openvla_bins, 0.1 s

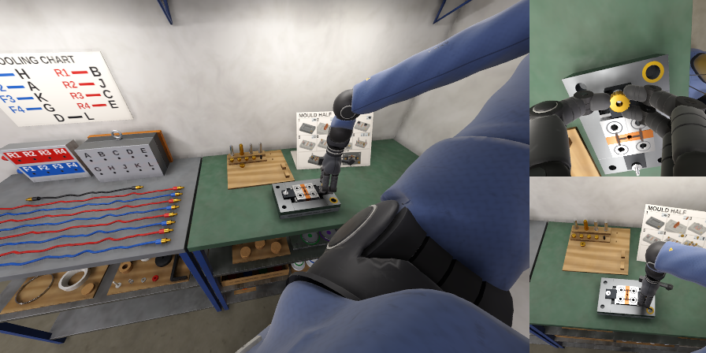R 262 47 780, 0 77 64, -12 64 -76, 14, tips 0 -20 158, 15 17 159, -15 16 159. Base. Head -44 40. Camera 609, 0 -76 -65

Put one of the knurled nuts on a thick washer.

128 128 128 128 156 150 0 128 128 128 128 128 128 128 128 128 128 128 128 128 128
